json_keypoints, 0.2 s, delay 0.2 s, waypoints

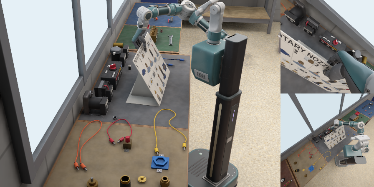R 386 238 248, -38 -27 -88, 72 51 -47, 0, tips 15 39 124, 21 53 125, 4 53 125, -13 52 123, -28 54 109. Base. Camera -1043 1586 1128, 63 -58 -52, -68 -74 0
{"arm": {"points": [431.7, 270.6, 354.3, 378.6, 232.5, 253.1, 393.0, 242.8, 243.7], "thumb": [15.1, 38.8, 124.4], "index": [20.7, 52.6, 125.0], "middle": [3.9, 53.0, 125.5], "ring": [-13.0, 52.3, 123.2], "little": [-28.0, 53.9, 109.1]}, "base": [0.0, 0.0, 0.000]}

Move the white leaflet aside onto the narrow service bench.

{"arm": {"points": [422.5, 263.9, 364.0, 369.3, 225.8, 262.9, 383.9, 236.2, 253.3], "thumb": [21.0, 77.2, 102.5], "index": [18.9, 34.1, 115.1], "middle": [4.9, 42.2, 119.7], "ring": [-11.5, 43.9, 119.0], "little": [-27.5, 50.5, 108.9]}, "base": [0.3, 0.5, 0.000]}
